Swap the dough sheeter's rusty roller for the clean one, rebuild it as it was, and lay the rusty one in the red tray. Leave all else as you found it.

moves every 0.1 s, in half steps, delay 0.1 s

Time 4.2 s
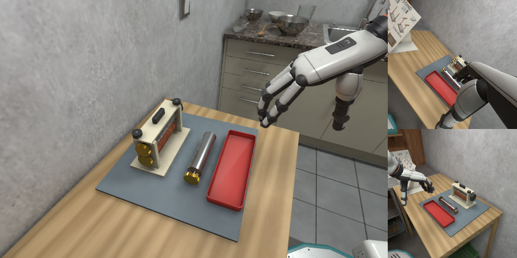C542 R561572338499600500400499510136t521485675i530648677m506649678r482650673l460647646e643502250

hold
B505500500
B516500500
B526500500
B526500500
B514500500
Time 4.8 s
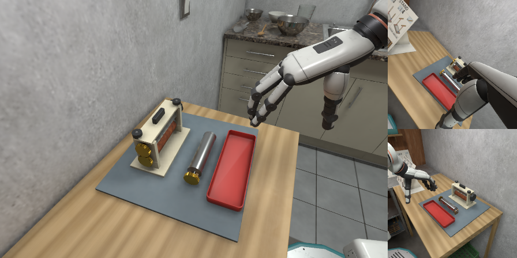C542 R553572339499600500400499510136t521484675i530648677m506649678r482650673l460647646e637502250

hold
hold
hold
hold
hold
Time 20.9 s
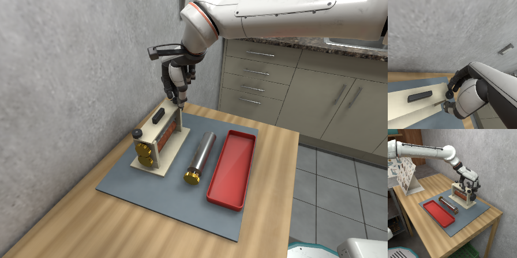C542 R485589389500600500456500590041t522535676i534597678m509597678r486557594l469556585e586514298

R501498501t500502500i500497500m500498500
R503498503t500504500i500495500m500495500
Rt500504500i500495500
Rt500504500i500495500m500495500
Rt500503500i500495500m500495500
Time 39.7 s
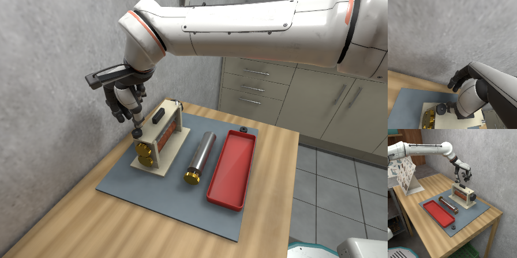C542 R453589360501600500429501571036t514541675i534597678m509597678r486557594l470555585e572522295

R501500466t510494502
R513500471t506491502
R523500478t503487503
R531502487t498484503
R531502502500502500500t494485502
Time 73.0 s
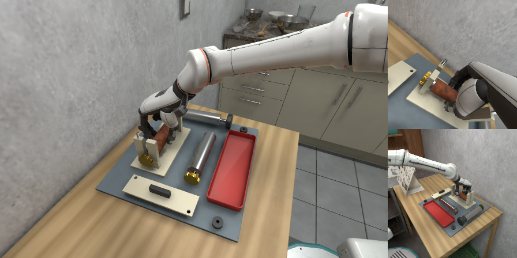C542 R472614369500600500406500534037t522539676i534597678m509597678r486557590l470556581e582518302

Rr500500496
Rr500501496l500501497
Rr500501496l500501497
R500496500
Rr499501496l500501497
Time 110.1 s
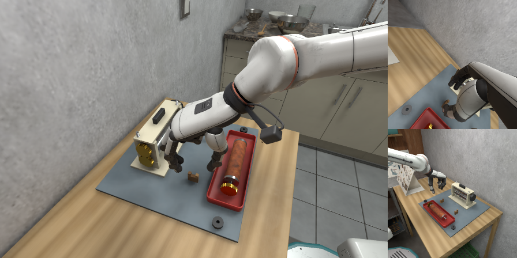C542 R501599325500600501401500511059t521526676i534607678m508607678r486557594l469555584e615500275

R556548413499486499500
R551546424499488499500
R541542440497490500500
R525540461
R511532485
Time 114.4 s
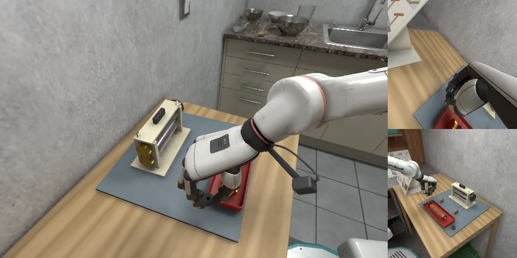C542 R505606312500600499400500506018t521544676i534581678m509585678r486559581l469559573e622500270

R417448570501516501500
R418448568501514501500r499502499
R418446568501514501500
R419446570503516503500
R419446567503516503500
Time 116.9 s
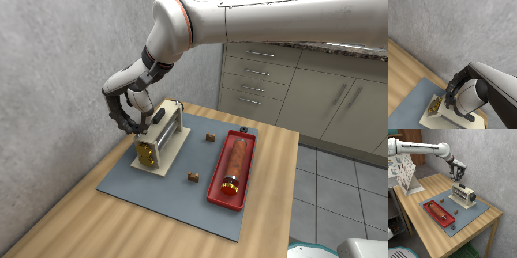C542 R460586350500600500406500534018t521544676i534580678m509585677r485561579l469560572e582514292

hold
hold
hold
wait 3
R501496499
R501494499
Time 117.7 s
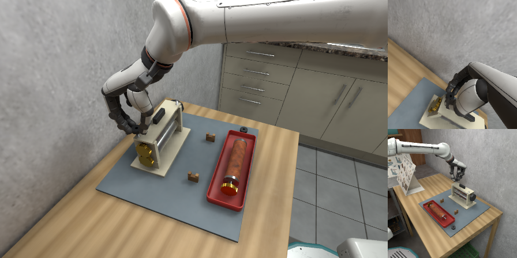C542 R460586350500600500406500534018t521544676i534580678m509585677r485561579l469560572e582514293

R501498499
R503504500
R503508500
R503508500
R501510499
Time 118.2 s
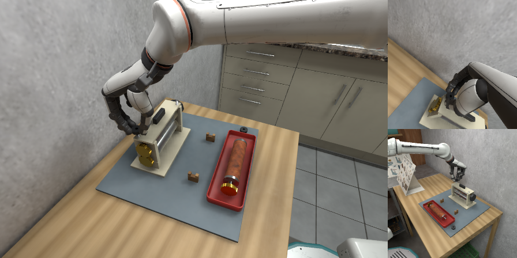C542 R460587350500600500406500534018t521544676i534580678m509585677r485561579l469560572e582514293

R501510499t502516496
hold
R504500498
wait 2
Rt502511497i498494498m500495498
R500498500t500503499i499498499m500498499
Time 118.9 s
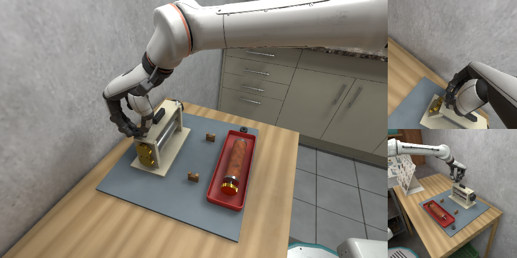C542 R460589350500600500406500534018t521544676i534581678m509585678r485561579l469560572e582514293

R493498505t500499500i500501500m500501500
R483500509t500499500i500501500
R477500501t500500499i500503500m500503500
R474500490t500503499i500503500m500503500
R470500489t501504499i500508500m500506500r500499502l500499502
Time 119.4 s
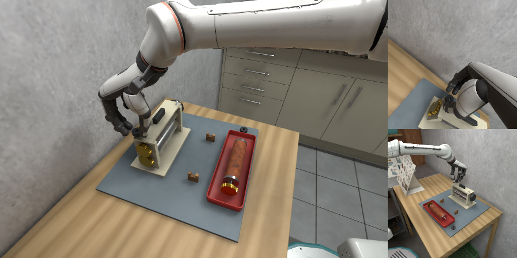C542 R456589350501600500406501534032t520532677i534583678m509587677r485561579l469560572e579516294

R469502498t501503498i500514500m500509500r501497505l501497504
R472500512500498503500t500505498r500497509l501497508
R480500522t498507498r500500506l501499504
R489498530t495510498r500500505l500500502
R500498535t491509499l501500502
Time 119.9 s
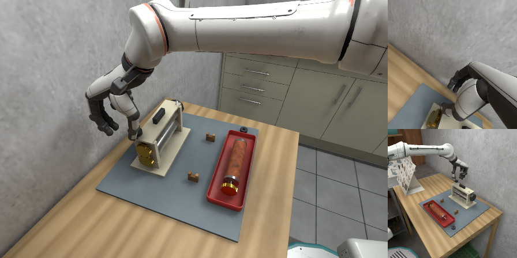C542 R449589351500600499406501534046t529530676i534597678m509597677r486559588l469557579e573521296

R514498535t488508499r500500503
R523498534t485507499r500500503l500500502
R524498527t482499500l500500502
R522498512t483489502r500499502l500500502
R517500499t490486502
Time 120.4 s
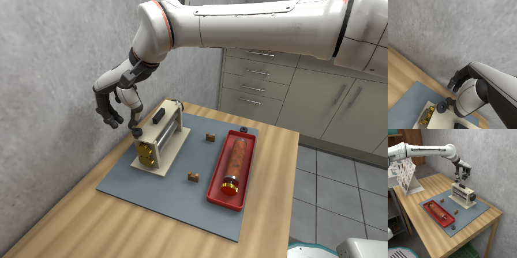C542 R452589357500600499406500534030t519545674i534597678m509597677r486558593l469556582e574522298

R513498495t496487502r500499501l501499501
R510496498501498499500t505495501l501499501
R511498497t508500501l501499501
R515500489t509502501
R516498480t508501501
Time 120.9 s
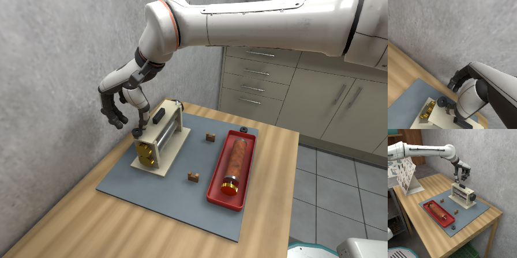C542 R455589357500600500406500533041t515534676i534597678m509597677r486557594l470555584e576520298

R509498470t509499500
R499498466499500501500t509500500
R487498469t509502500
R479498478500500500500t508506500
R474498490t505508499
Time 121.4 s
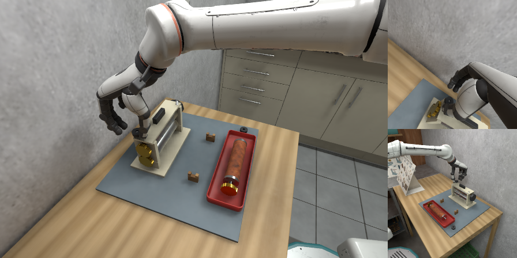C542 R455589350500600500405500533048t524528677i534597678m509597677r486557594l470555584e578517295

R472498501t502509499
R478498512t499509499
R485496522t496508499
R496496528t494506499
R506498532501498501500t490504499
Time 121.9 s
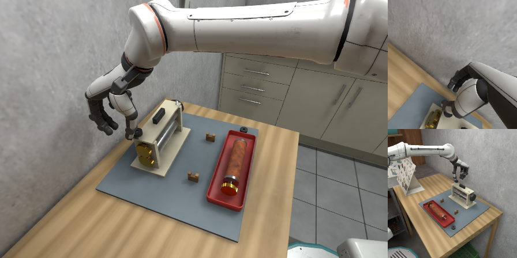C542 R449589351501600499406501533040t532536677i534597678m509597677r486557594l470555584e573522296

R520496532t487501499
R528496523t487495500
R524498509t490489501
R517500499t494485503
R513500495t498487502
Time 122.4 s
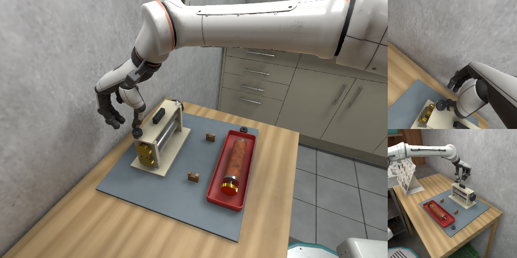C542 R453589357500600500405500532034t516542674i534597678m509597677r486557594l470555584e574521298

R511500494t502488502
R511498494t504491502
R512498492t505493502
R512498484t506496501
R512498475t506499500
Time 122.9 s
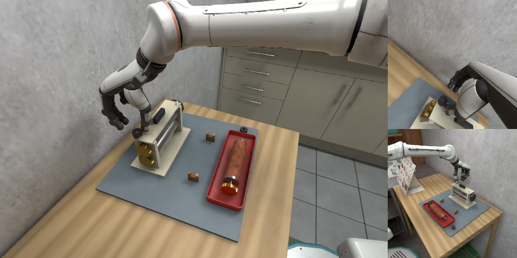C542 R456589355500600500405500532048t518528677i534597678m509597677r486557594l470555584e577518297

R504498472500498500500t505502500
R495498473t504504500
R484496479t503506500
R478498488t502507499
R474498495t502509499
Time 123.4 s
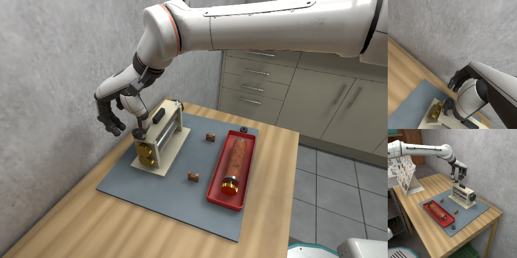C542 R454589350500600500405500531050t522526678i534597678m509597677r486557594l470555584e578517295

R476498508t501511498
R481498521t498512498
R489498530t495512498
R503498532501498501500t493508499
R513498533t489506499
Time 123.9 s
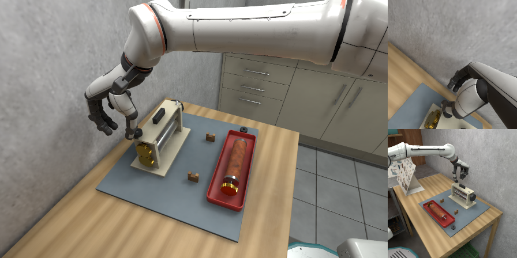C542 R449590352500600499405501531039t531537676i534597678m509597677r486557594l470555584e572522297

R517496526t487499500
R515500514t490493501
R514500505500498500500t493489502
R516498504t496487502
R514498502t500486502
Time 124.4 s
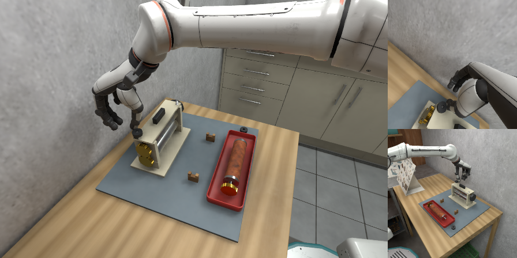C542 R451589356500600500405500530033t516543675i534597678m509597677r486557594l470555584e573522299

R513500501t503488502
R518502495t504490502
R523500486t505492501
R520498478t506493501
R512498473t507497501
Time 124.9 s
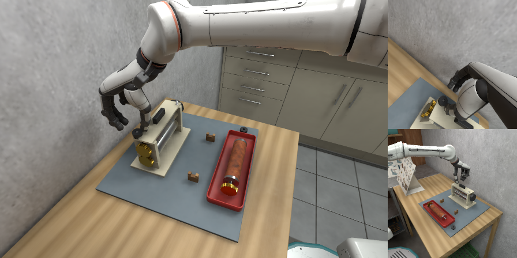C542 R456589355500600500405500530046t517530677i534597678m509597677r486557594l470555584e577519298

R500498470t506500501
R489498474t504503500
R481498482500498500500t503505500
R476500491t502507499
R476498502t501508499
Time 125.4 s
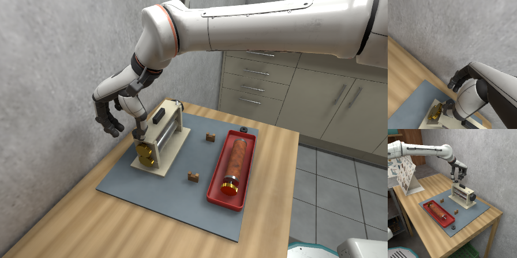C542 R453590349500600500404500529050t524526678i534597678m509597677r486557594l470555584e577518295

R479498514t499511498
R487498526t497511498
R497498530t495508499
R508498532t491508499
R517498535t487505499
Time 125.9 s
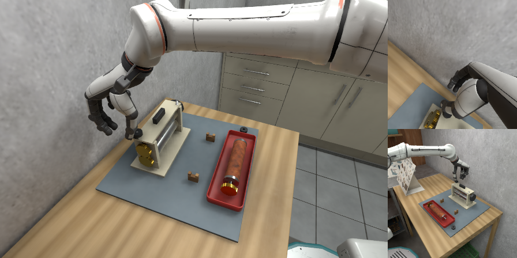C542 R449590352500600499404500530039t532537676i534597678m509597677r486557594l470555584e572523297

R521498525t485498500
R519500512t489492501
R516500504500498500500t492488502
R516498501t497487502
R514500499t501488502
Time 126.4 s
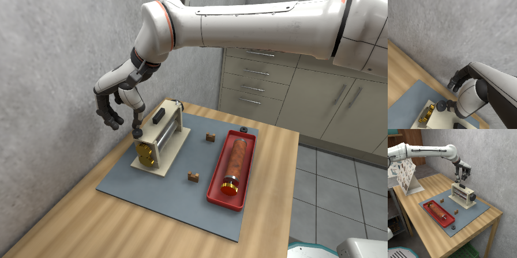C542 R452589357500600500404500529035t514541675i534597678m509597677r486557594l470555584e574522299

R514500497t503490502
R517498491t505493501
R521498484t506496501
R517498475t507498501
R513498471500498500500t507500500
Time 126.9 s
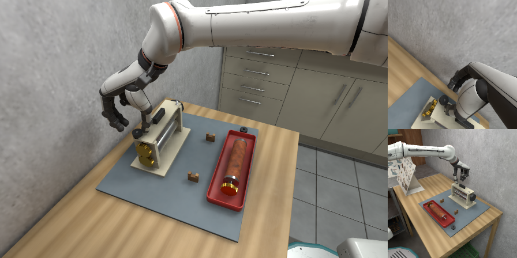C542 R456590355500600500404500529047t517529677i534597678m509597677r486557594l470555584e577519297

R520498478t505503500
R531498487t503504500
R524496495t499505500
Rt498505499
hold
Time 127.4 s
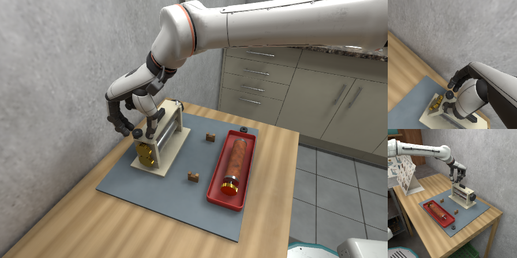C542 R461589350499600500404499528043t523533677i534597678m509597677r486557594l470555584e583514293

hold
R490496505
R478494507
R474496495
R477498484
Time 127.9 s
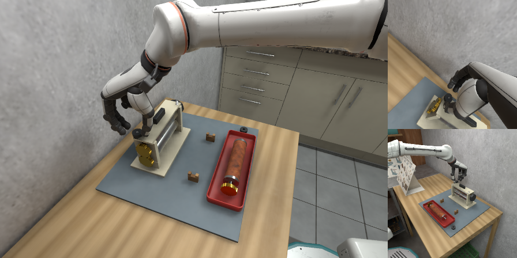C542 R458589351500600499404500528043t521533677i534597678m509597677r486557594l470555584e580516295

R475498485
R474500493t502508500
R475500504t501510499
R477502514t499513499
R484502523501498501500t497515498
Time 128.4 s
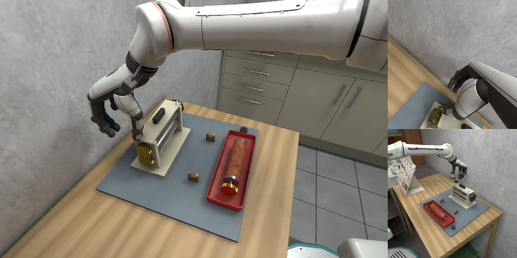C542 R451589349500600499404501528048t526528678i534597678m509597677r486557594l470555584e575520296

R494502530t493513498
R506500532t490507498
R514500529t489500499
R513500518t493496500
R513500509t496492501
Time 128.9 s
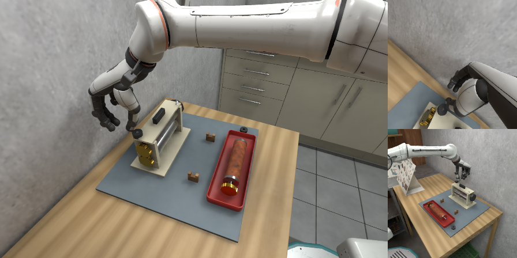C542 R450589356500600500404500527030t519546675i534597678m509597677r486557594l470555584e572523299

R512498505t499492502
R510496504t502493502
R511498502t503492502
R514500502t504493501
R534498504
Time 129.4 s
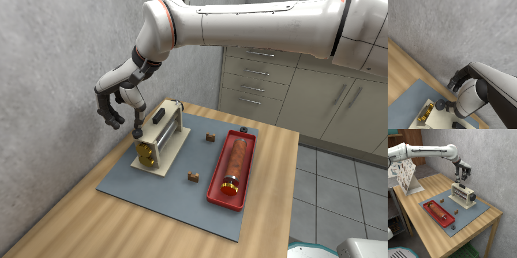C542 R453589357500600500404500527038t518538676i534597678m509597677r486557594l470555584e574522299

R552498502t504495501
R546496474
R523496448t501501500
R507498457t500503499
hold
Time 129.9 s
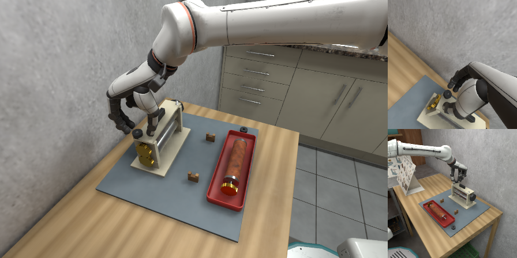C542 R461589351499600500404499527043t522533677i534597678m509597677r486557594l470555584e582515294

Rt499502500
hold
hold
hold
R500500497500508500500t500506500i500495500m500496501
R498502496500514500500
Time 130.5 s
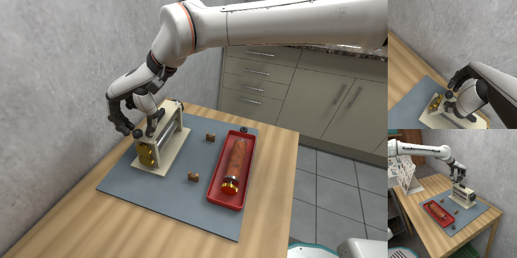C542 R461589351500600500404500527040t521536677i534597678m509597677r486557594l470555584e583514294

R498500496500510500500t500505500i500495500m500495500
Rt500505500i500495500m500494500
Rt500504500i500495500m500494500
Rt500505500i500495500m500495500
Rt500505500i500499500m500499500
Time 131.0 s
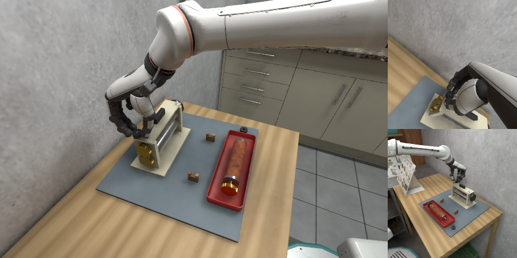C542 R461590350500600500406500534023t522544677i534589678m509589678r486557594l470555584e582514293

Rt500505498i499497499m500497498r500500499
Rt501511496i499494498m500494497r500500496l500501497
Rt501516495i498491497m500491496l501501496
Rr500500496l501501496
Rr500500496l501501496
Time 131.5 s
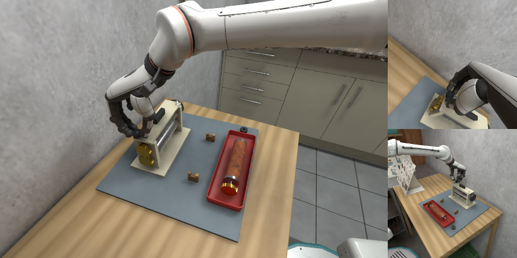C542 R461590350500600500406500534020t521547676i534587678m509587678r486557590l470556581e582514293

R504498498501502501500r500500496
R504498498500516500500r500501496l500501497
R501498499500530500500t502515496r500501496l500501497
R501496499500542500500
R501496496500550500500r499501496l500501497
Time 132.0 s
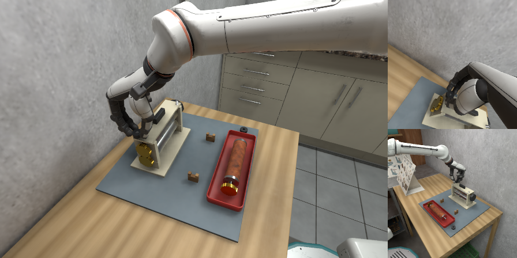C542 R461590350500600499412500548019t521547676i534588678m509587678r486558584l470558576e583513291

R501498496503554500500
R500496497503556500500
R500496497501558499500r500502498l500501499
R500498497501560499500
R501498499501560499500
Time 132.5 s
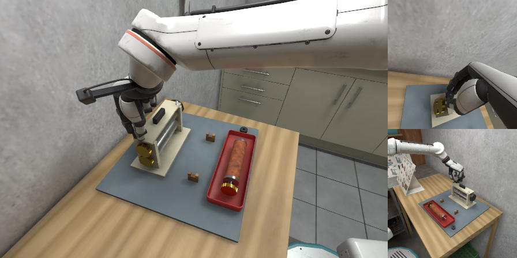C542 R461590350499600499449500586020t521547676i534588678m509588678r486560580l469560573e579514287

R501496499501560499500
R500496500503558497500
R500498500501558496500
R501498499500550497500
R503496500501540499500
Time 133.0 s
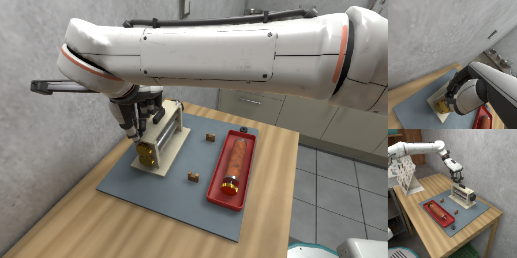C542 R460590350499600500507500600020t519547676i534587678m509588678r486560580l469560572e563527287

R503496500501524499500t505515496i499493498r499501499
hold
hold
R503498500500500500500
hold
Rt507515495m499490496r500501500
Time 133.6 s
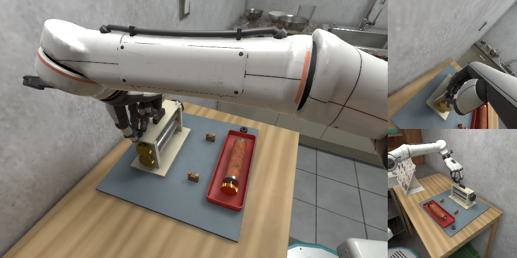C542 R460590350499600500517500599019t519547676i534586678m510588678r485561579l469560572e559531287

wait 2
R503496500t505512497i499495499m499492497
Rt502505499i500498499m500497499
R503494500t500499500i500501500m500501500
R503490500t500499500
R503476500t500499500i500502500m500502500
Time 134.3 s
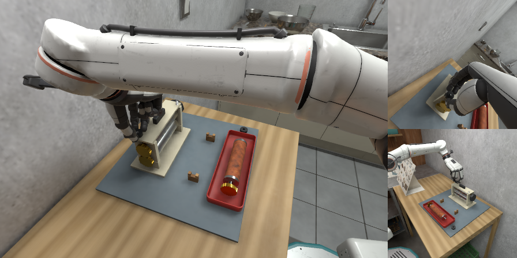C542 R460590350500600500517500599022t519545676i534587678m509589678r486561579l469560572e559531287

R504462498t500498500i500503500m500503500
R513446504500494500500t501493500i500507500m500506500r500497504l501497503
R527438512500488500500t501488500i500512500m500511500r500496505l500498504
R543458521500482500500t501485500i500516500m500514500r500498509l501497508
R555490523500476500500t501489500r500499507l501499505
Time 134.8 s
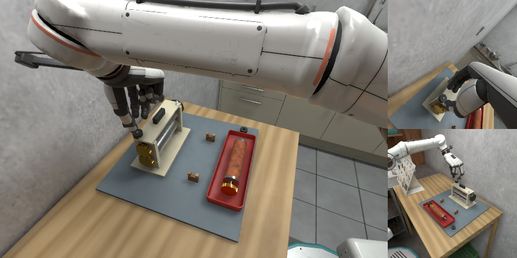C542 R463578351499600500512500599037t520538676i534595678m509596678r486558583l469558575e562527287

R563510529500472500500r500499505
R574518532499468501500r500500503l501500502
R584528536499464501500r500500503l500500502
R589530536500462500500r500500503l500500502
R592532539501462501500l500500502
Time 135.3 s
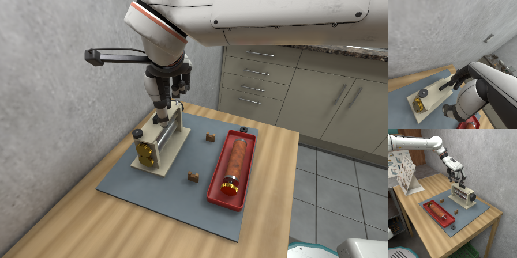C542 R481581360500600500483500599059t521527676i534607678m509607678r486557592l469556582e586510286

R592532542501462501500
R592532542500462500500l501499502
R589530539500462500500
R585528538500464500500
R578526536500468500500
